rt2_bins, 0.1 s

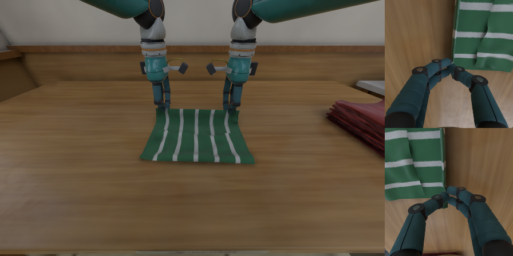R 559 -121 855, 1 -1 -100, 100 -1 1, 0, tips 0 -8 145, 12 5 147, -12 4 147. L 568 94 855, 1 0 -100, -100 4 -1, 0, tips 0 6 145, 12 -4 147, -12 -4 147. Base. Head 0 38. Camera 195 0 1058, 79 0 -62, 0 -100 0

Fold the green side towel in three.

0 123 128 132 128 126 128 255 128 128 128 128 128 128 128 128 128 123 129 132 128 126 128 255 128 128 128 128 128 128 128 128 128 128 128 128 128 128
